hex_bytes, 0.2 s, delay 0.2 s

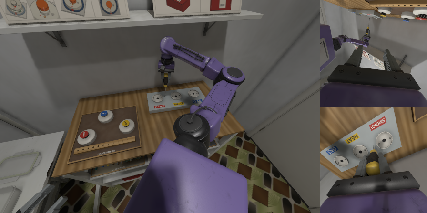R 37 421 598, 0 100 0, -100 0 9, 30. L -344 453 10, 46 6 89, -89 1 46, 60. Base. Head -62 49. Camera 646, 0 76 66, 100 0 0

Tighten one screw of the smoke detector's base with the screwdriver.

8027F980B80081B332C838008008008008008005B8800800800800800
